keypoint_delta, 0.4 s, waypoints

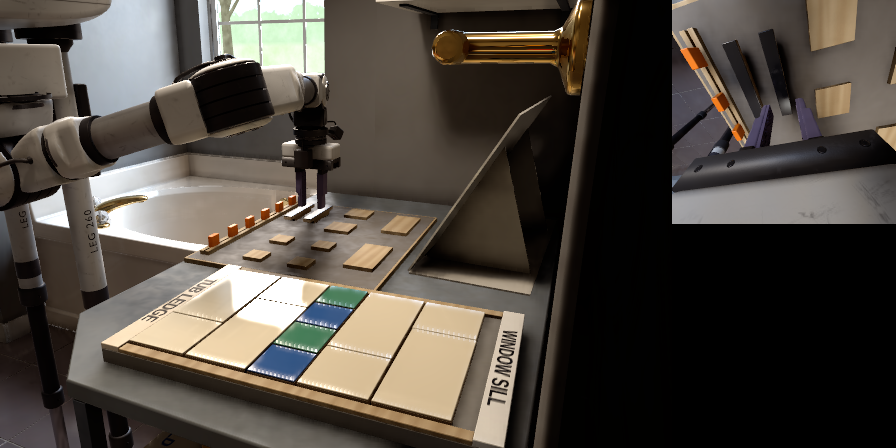R -51 284 1054, 0 100 0, 92 0 -40, 33. Base. Camera 339, 0 30 95, 100 0 0

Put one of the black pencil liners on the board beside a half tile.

R499514499 B500500500
